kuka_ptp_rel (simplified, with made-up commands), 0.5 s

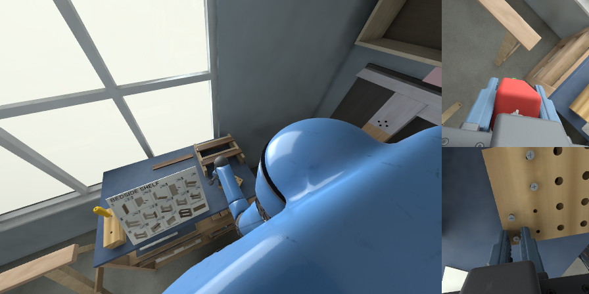R joints 24 2 92 0 -94 50, 414 -368 898, -1 0 -100, -97 -26 1, 16. L joints 37 35 89 8 -105 -19, 578 548 1165, 35 9 -93, 24 -97 0, 46. Torso joints 835. Base. Head -43 48. Camera 88 -53 1759, 48 -46 -75, -69 -73 0

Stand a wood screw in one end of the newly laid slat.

R: PTP_REL {A1 -0.07, A2 0.03, A3 -0.04, A4 -0.05, A5 -0.01, A6 0.07}
R: GRIP(8.1)
L: GRIP(36.3)
